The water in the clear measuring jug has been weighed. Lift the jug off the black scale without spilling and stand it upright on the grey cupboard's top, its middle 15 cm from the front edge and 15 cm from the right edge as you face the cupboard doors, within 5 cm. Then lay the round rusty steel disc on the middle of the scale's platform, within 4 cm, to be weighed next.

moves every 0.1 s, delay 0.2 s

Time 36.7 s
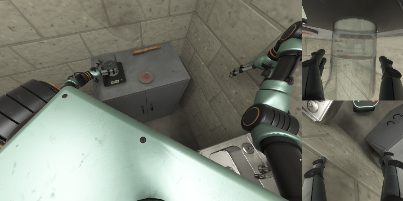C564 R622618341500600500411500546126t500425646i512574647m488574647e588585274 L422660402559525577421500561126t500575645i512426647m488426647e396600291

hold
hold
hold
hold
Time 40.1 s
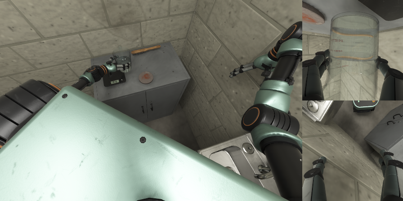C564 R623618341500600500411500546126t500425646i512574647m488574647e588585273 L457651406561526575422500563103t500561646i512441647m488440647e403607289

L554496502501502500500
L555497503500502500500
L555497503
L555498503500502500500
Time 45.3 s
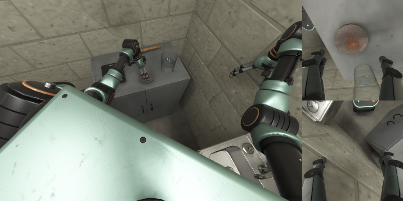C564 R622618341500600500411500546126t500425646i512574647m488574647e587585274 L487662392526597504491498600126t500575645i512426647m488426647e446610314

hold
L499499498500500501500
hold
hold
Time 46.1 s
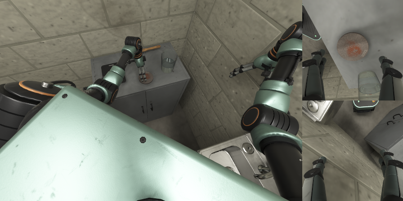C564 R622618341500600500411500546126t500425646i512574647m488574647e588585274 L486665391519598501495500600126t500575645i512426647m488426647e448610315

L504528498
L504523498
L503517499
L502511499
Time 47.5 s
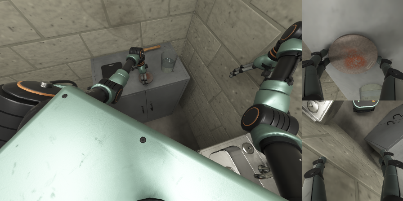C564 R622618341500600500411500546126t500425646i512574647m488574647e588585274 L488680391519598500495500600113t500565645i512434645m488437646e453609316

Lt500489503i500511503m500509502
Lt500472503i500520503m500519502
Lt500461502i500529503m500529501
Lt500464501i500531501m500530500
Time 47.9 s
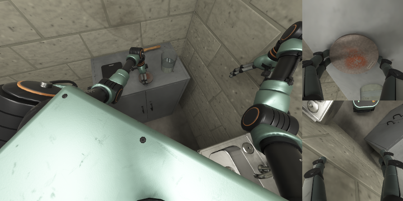C564 R622618342500600500411500546126t500425646i512574647m488574647e588585274 L488680391519598500495501600109t500566646i512439645m488440647e453609316

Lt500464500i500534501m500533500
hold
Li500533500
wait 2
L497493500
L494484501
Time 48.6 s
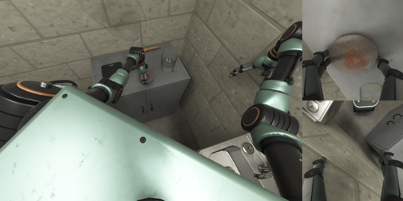C564 R622618341500600500411500546126t500425646i512574647m488574647e588585274 L488680391519598500495501600107t500564646i512440646m488440647e453609316

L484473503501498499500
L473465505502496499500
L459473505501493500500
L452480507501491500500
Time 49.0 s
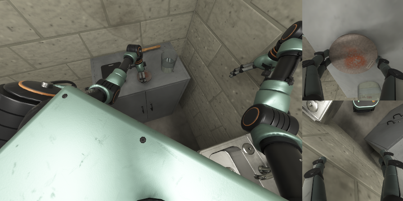C564 R622618341500600500411500546126t500425646i512574647m488574647e587585272 L481672391519598501492500600107t500564646i512440646m488440647e446610313

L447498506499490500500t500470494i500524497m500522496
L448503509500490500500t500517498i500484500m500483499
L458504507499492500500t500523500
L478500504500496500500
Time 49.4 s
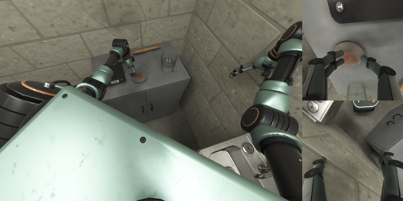C564 R622618341500600500411500546126t500425646i512574647m488574647e588585274 L461669397519598504479500598040t500528645i512471646m488471646e433607316

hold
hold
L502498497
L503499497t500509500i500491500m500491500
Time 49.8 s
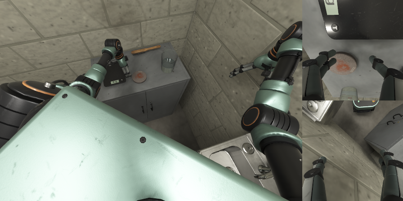C564 R622618341500600500411500546126t500425646i512574647m488574647e588585274 L455669398519598505475500597082t500551646i512451647m488451647e429605316

L504500498t500519500i500482500m500483500
L505501498t500521500i500478500m500482501
L507501497t500514500m500487501
L509500496t500506500i500491499m500490499
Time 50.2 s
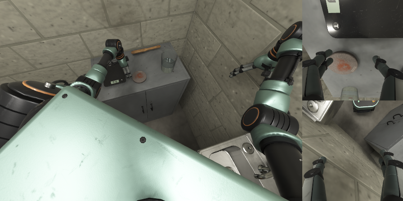C564 R622618341500600500411500546126t500425646i512574647m488574647e588585274 L457670397519598505475500597114t500567646i512435647m488436647e430606316

L510500495t500504499i500497500
L511501495
L512502495
L513502495m500499500
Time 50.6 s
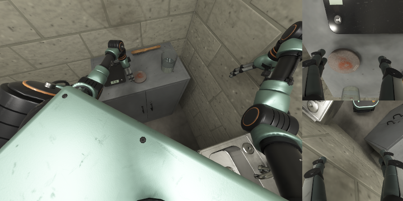C564 R622618341500600500411500546126t500425646i512574647m488574647e588585274 L461671396518598505475500597126t500574645i512426647m488427646e432607315

L514502495
L515502495
L515502495
L515502494
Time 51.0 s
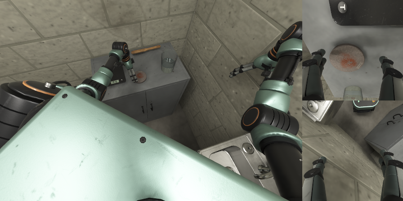C564 R622618341500600500411500546126t500425646i512574647m488574647e588585274 L467672394518598505475500597126t500576645i512426647m488426646e436609314

L514503495
L513504495500499500500
L511504496
L507505497
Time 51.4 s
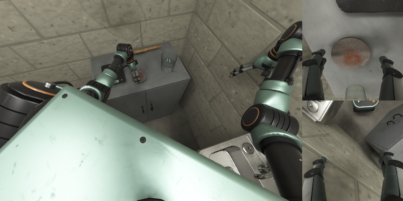C564 R622618341500600500411500546126t500425646i512574647m488574647e588585274 L473674393518598505475500597126t500576645i512426647m488426646e440610313

L505506498
L503507498
L501506499
L501505499
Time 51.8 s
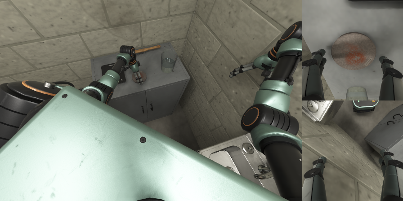C564 R622618341500600500411500546126t500425646i512574647m488574647e588585274 L475677392518598505475500597126t500576645i512426647m488426646e442611313

L501504499
L501503499
L500502499
L500501499
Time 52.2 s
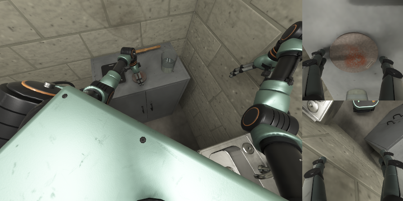C564 R622618341500600500411500546126t500425646i512574647m488574647e588585274 L476679393518598505475500597126t500576645i512426647m488426646e443611313

hold
hold
Lt500494500i500505500m500505500
Lt500487500i500512500m500513500
Lt500487500i500512500m500512500
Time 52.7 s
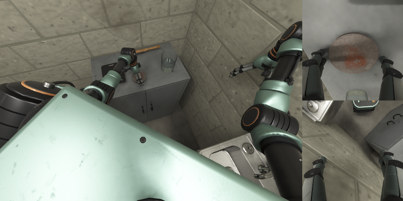C564 R622618341500600500411500546126t500425646i512574647m488574647e588585274 L476680393518598504475500597126t500572645i512427646m488429647e444611314

Lt500490500i500514501m500511500
Lt500504501i500515501m500511500
L500500498i500515501m500499500
Li500515501m500499500
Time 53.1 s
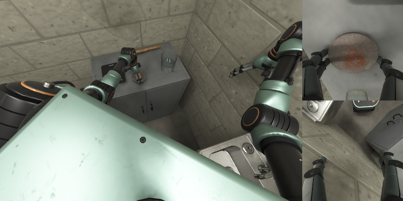C564 R622618341500600500411500546126t500425646i512574647m488574647e588585274 L476680393519598504475501597112t500566645i512435645m488439646e444610314

Lt500486503i500510503m500509502
Lt500470503i500519503m500521501
Lt500460501i500529502m500530500
Li500532501
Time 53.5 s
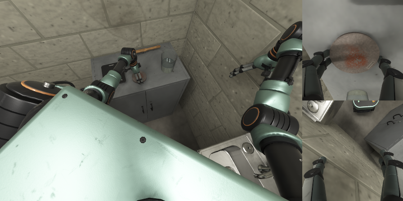C564 R622618342500600500411500546126t500425646i512574647m488574647e588585274 L476680393518598504475501597109t500566647i512439646m488441647e444610314

Lt500464500i500534500m500532499
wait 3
L498493500
L495484500
L486472503502498500500
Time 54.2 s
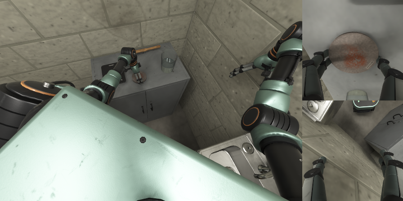C564 R622618341500600500411500546126t500425646i512574647m488574647e588585274 L476679392518598503475502597107t500565646i512440646m488441647e444610314

L476464505502495500500
L463468506501492500500
L455480507501490500500
L450489509501488500500
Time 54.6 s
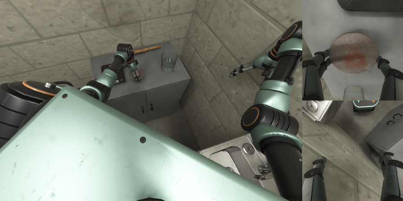C564 R622618341500600500411500546126t500425646i512574647m488574647e587585272 L468671393518598505470500595107t500565646i512441646m488442647e434609313

L450494509501488500500
L451495510501488500500
L450495508500487501500
L453494508500488500500
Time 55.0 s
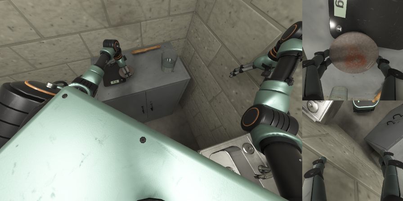C564 R622618341500600500411500546126t500425646i512574647m488574647e588585273 L445669399517598509452500588107t500565646i512441646m488442647e422604314

L457495507501490500500
L465502505501492501500
L476508502500495501500
L489509500
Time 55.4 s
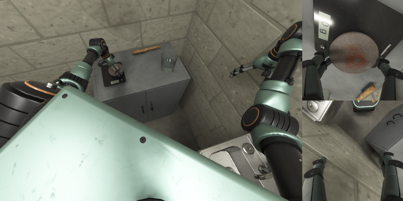C564 R623618341500600500411500546126t500425646i512574647m488574647e588585273 L428670402516598511440500580107t500565646i512441646m488442647e417598316

L498506498i500531500
hold
hold
L500497497
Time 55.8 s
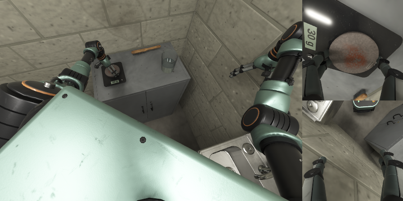C564 R623618341500600500411500546126t500425646i512574647m488574647e588585273 L423675403515598511438501578107t500565646i512441646m488442647e419598318

hold
R500499498
L500500498t500472502i500524501m500524500
Lt500491502i500508501m500508501
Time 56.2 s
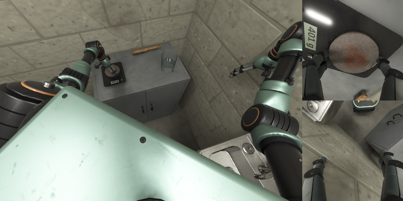C564 R623618341500600500411500546126t500425646i512574647m488574647e588585273 L423675403515598511438501578107t500565646i512441646m488442647e419597319

L500501498t500501500i500499500m500499500
Lt500502500i500498500m500498500
Lt500503500i500497500m500497500
Lt500503500i500496500m500496500
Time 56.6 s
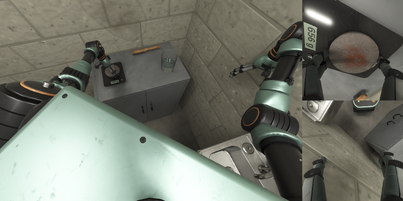C564 R622618341500600500411500546126t500425646i512574647m488574647e588585274 L423675404515598511438501578111t500567646i512439646m488440647e420597320

L501501497t500507500i500486500m500487500
Li500486500m500489500
Li500488500m500492500
Li500495500
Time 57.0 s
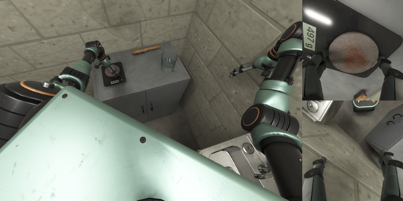C564 R622618341500600500411500546126t500425646i512574647m488574647e588585274 L423675404515598511438501578126t500573646i512429646m488430647e420597320

L500498498
L499492497i500501500
L499485496t500499500i500502501
L497474495i500503501
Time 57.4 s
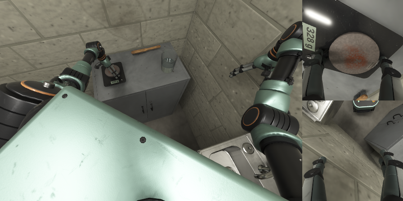C564 R622618341500600500411500546126t500425646i512574647m488574647e588585274 L423675404515598511438500578126t500576645i512421646m488426647e419598319

L497465492i500503501
L500460487i500503500
L504458482
L507461480
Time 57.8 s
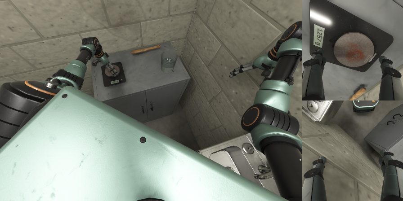C564 R622618341500600500411500546126t500425646i512574647m488574647e588585274 L422664402515598512438500578126t500575646i512425647m488426647e409596314

L507465481
L506472485
L504482490
L502490494
